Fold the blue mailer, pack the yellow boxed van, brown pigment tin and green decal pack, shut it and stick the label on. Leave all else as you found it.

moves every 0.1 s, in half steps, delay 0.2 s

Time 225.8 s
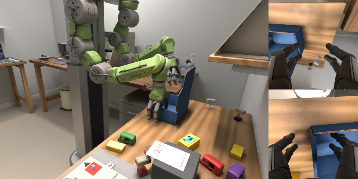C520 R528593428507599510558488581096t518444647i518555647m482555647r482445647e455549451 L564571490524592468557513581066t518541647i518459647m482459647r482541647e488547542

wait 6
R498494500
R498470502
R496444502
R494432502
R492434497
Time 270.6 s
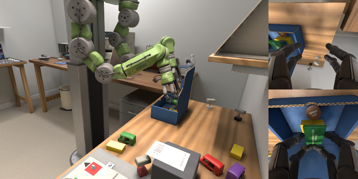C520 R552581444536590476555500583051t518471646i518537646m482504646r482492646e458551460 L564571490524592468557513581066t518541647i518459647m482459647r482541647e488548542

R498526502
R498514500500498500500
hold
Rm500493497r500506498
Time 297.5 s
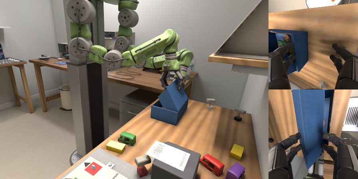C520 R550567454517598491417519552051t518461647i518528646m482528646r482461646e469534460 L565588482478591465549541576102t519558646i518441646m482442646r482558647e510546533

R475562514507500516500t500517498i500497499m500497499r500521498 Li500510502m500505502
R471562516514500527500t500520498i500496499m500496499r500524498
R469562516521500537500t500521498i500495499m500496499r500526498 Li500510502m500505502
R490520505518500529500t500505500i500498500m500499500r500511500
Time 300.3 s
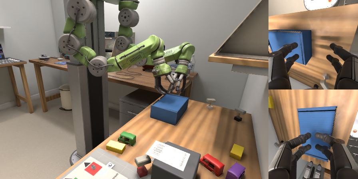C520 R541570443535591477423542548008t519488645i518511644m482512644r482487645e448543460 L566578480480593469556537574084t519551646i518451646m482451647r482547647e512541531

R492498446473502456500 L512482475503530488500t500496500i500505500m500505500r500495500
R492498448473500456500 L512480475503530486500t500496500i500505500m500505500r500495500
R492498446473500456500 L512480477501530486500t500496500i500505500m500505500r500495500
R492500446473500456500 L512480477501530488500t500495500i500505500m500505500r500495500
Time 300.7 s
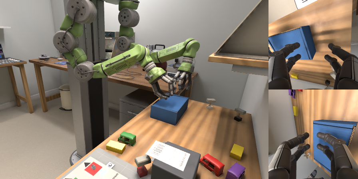C520 R541569431561568460442573537020t519482646i518517647m482518647r482483647e429550460 L570574475482595476575529559074t519547646i518457647m482457647r482541647e517536526

R494500444473500456500 L512482477503528488500t500495500i500505500m500505500r500495500
R494500442473502456500 L513484479503526488500t500495500i500505500m500505500r500495500
R490500439473502458500 L505490488501516492500t500495500i500505500m500505500r500495500
R489500435475500462500 L500496498t500495500i500505500m500505500r500495500
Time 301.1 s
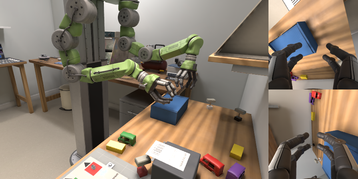C520 R540567418578536449470593520020t519482646i518518647m482518647r482482647e415553463 L573570470486597481589521541062t519541646i518463647m482463647r482535647e520532521

R483502425482498471500 Lt500495500i500505500m500505500r500495500
R476502414489498481500 Lt500495500i500505500m500505500r500495500
R471500410493500488500 Lt500495500i500505500m500505500r500495500
R468498420e533502510 Lt500495500i500505500m500505500r500495500
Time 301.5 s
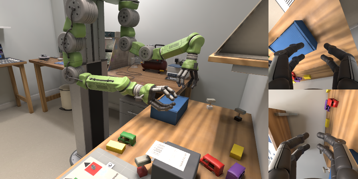C520 R537566403584505446496600503020t519482646i518518647m482518647r482482647e414556469 L574569468488598483592517535050t519535646i518468647m482468647r482529647e520530520

R467498428500502502500 Lt500495500i500505500m500505500r500495500
R459502433505502508500 Lt500495500i500505500m500505500r500495500
R441506436509502515500 Lt500495500i500505500m500505500r500495500
R427510439514500523500 Lt500495500i500505500m500505500r500495500
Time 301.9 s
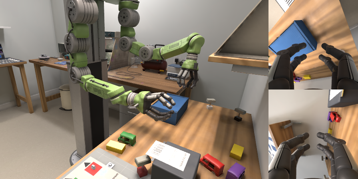C520 R530567385584500446500600500020t519482646i518518647m482518647r482482647e421557471 L574569468488598483592517535038t519528646i518474647m482474647r482523647e520531520

R420512446518500527500 Lt500495500i500505500m500505500r500495500
R416516450520502529500 Lt500495500i500505500m500505500r500495500
R418518452520502531500 Lt500495500i500505500m500505500r500495500
R435512463516502525500 Lt500495500i500505500m500505500r500495500
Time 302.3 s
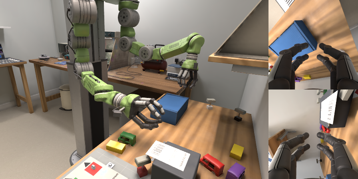C520 R515569372583518447485598509020t519482646i518518647m482518647r482482647e426551473 L574569468488598483592517535026t519522646i518480647m482480647r482518647e520531520

R465504483509502513500 Lt500496500i500505500m500505500r500495500
R490500497502500504500 Lt500496500i500505500m500505500r500495500
Lt500496500i500505500m500505500r500495500
Lt500496500i500505500m500505500r500495500
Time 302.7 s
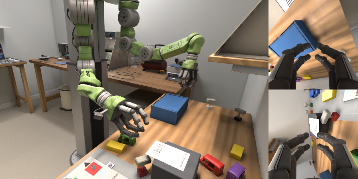C520 R501573364578538449469593521020t519482646i518518647m482518647r482482647e430548470 L574569468488598483592517535014t519516646i518486647m482486647r482512647e520531520

Lt500496500i500505500m500505500r500495500
Lt500496500i500505500m500505500
R502498502 L500500502t500495500i500504500m500505500
R502498504 Lt500495500m500504499
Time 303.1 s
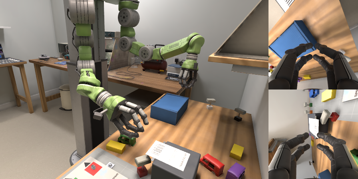C520 R501573364578538450468593521020t519482646i518518647m482518647r482482647e430548470 L574569468488598483592517535003t519511646i518492647m482491647r482506647e520531520

Lt500498499i500504498m500505498r500495498
R500498502 Lt500495498i500510496m500510496r500490496
Lt500497498i500508497m500508497r500492497
R500502500e500512498 Lr500493497
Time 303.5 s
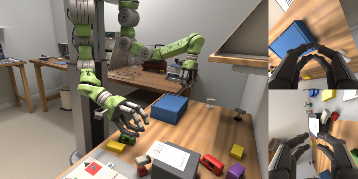C520 R501573365578538450469593521020t519482646i518518647m482518647r482482647e430548470 L574569468488598483592517535000t519507647i518494647m482493647r482506648e521531520

R510520493498500498500
R521540486498500496500 Li500506498m500507497
R527544484498500496500
R527538484498500496500 Lr500494497
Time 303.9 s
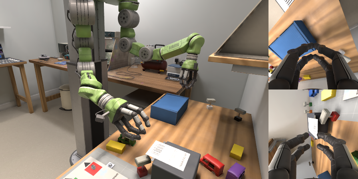C520 R503576363578537449469593520020t519482646i518518647m482518647r482482647e430551469 L574569468488598483592517535000t519508647i518495647m482494648r482506648e521531520

R525522484 Li500505497
R523508484 Lm500506497
R523502486 Lt500497498r500494497
R523502486
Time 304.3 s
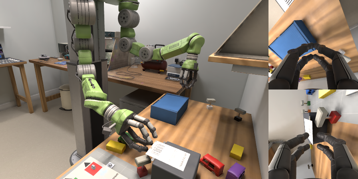C520 R509583359579534449471594519020t519482646i518518647m482518647r482482647e432553464 L574569468488598483592517535000t519508647i518495647m482494647r482506647e521531520

R516502493 Li500505498
Lt500497499r500495497
Li500504498m500505497
hold
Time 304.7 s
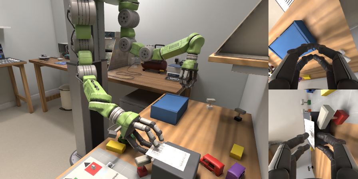C520 R514584357579534449471594519020t519482646i518518647m482518647r482482647e434553459 L574569468488598483592517535000t519508646i518495647m482494647r482506647e521531520

hold
hold
R498498500 Lr500495498
hold
hold
Lt500498499m500504498r500496498
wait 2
Rt500505500i500495500m500495500r500505500
hold
Rt500505500i500495500m500495500r500505500
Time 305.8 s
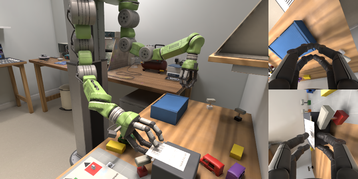C520 R513583357579534449471594519020t519482646i518518647m482518647r482483647e434553459 L574569468488598483592517535000t519508646i518495646m482494646r482506646e521531520

Rt500505500i500494500m500495500r500505500
Rt500505500i500495500m500495500r500505500
Rt500505500i500494500m500495500r500506500
Rt500505500i500494500m500495500r500506500
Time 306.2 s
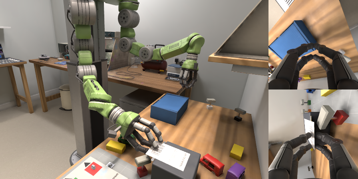C520 R513583357579534449471594519006t519489647i518511647m482511647r482489647e434553459 L574569468488598483592517535000t519508646i518495646m482494646r482506646e521531520

Rt500501499i500498499m500499499r500502499
Rt500503498i500494497m500495497r500506497
Rt500506497i500490495m500490495r500510495
Rm500492496r500510495
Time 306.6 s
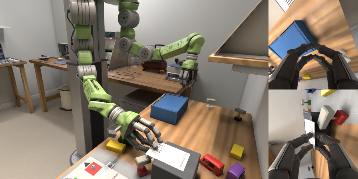C520 R513583357579534449471594519000t519492647i518507647m482508647r482492647e434553459 L574569468488598483592517535000t519508646i518495646m482494646r482506646e521531520

R496500502t500506497i500492496m500493497 Lr500497498
Lm500503498
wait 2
R494488502498500496500 Li500503498
R494474504495500492500
